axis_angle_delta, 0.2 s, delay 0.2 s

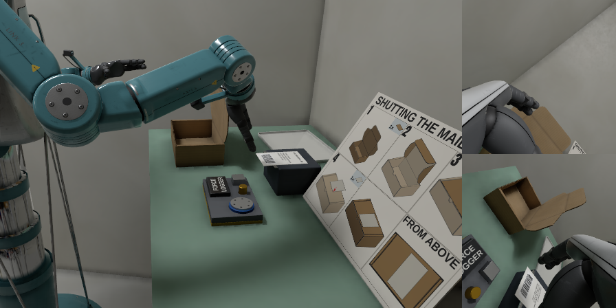R 547 -288 167, 36 -7 -93, 26 96 3, 96, tips 15 -12 123, 21 103 125, 4 106 126. L 350 193 228, 31 -93 18, -94 -34 -11, 96, tips 15 12 123, 21 -106 124, 4 -106 125. Base. Camera 202 -1020 476, 35 84 -40, 93 -37 4

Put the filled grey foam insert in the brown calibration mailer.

right position: 2.3 2.1 -0.1; rotation: 0.00 0.02 1.00 2.4; thumb: 0.0 0.0 0.0; index: 0.0 0.3 -0.1; middle: 0.0 0.0 0.0
left position: 0.1 0.0 0.0
base: -1.0 0.4 -2.4
